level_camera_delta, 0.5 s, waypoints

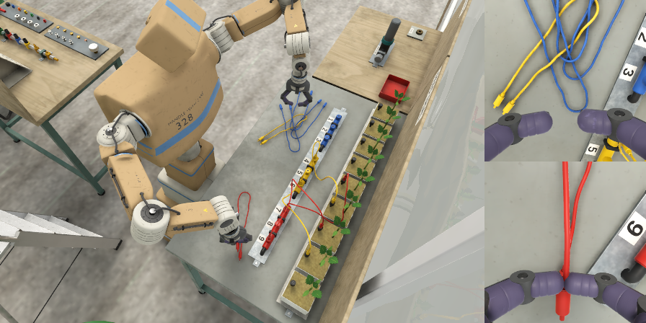R -14 1177 374, 15 99 3, 99 -15 1, 0, tips 0 -9 130, 0 7 130. L 224 1049 917, 5 100 -4, 98 -6 -19, 18, tips 0 17 130, 0 -17 130. Base. Camera 2083, 0 85 52, 100 0 0

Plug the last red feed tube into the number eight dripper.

R553426532548574435500t500525478i500465464 L499500499500500500499t500500500i500500500 B500500500
